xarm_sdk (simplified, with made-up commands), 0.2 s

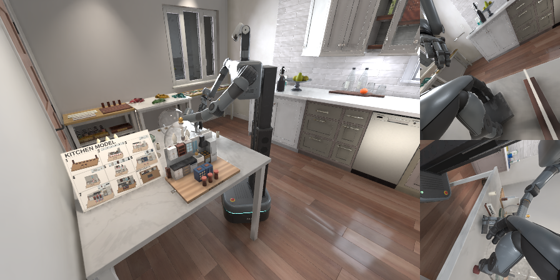R 398 -389 987, 62 18 -77, -29 96 0, 44, tips 17 16 124, 26 77 125, 6 77 125, -13 40 67. L 421 -163 878, -1 -1 -100, 49 87 -1, 53, tips 16 -9 124, 26 -77 125, 6 -78 124, -13 -41 58. Base. Camera 372 1336 1524, -3 -89 -45, -100 6 -5
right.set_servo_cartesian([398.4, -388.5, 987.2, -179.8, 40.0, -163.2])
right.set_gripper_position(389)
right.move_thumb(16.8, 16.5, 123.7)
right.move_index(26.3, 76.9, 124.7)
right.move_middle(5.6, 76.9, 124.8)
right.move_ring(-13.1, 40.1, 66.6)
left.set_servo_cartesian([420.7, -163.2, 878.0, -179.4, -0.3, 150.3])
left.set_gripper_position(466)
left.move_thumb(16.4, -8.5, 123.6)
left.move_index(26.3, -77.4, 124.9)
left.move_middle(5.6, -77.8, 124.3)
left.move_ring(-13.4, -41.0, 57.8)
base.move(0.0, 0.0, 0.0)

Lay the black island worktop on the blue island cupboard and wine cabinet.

right.set_servo_cartesian([398.1, -388.5, 987.3, -179.7, 40.0, -163.2])
right.set_gripper_position(390)
right.move_thumb(17.0, 16.5, 123.7)
right.move_index(26.0, 76.8, 124.7)
right.move_middle(5.6, 77.0, 124.8)
right.move_ring(-13.1, 40.0, 66.4)
left.set_servo_cartesian([418.8, -161.7, 891.2, -179.2, -0.2, 150.4])
left.set_gripper_position(333)
left.move_thumb(18.3, -30.9, 121.4)
left.move_index(25.3, -67.6, 123.6)
left.move_middle(5.6, -68.9, 122.3)
left.move_ring(-13.3, -41.4, 56.9)
base.move(-0.2, 0.0, 0.0)
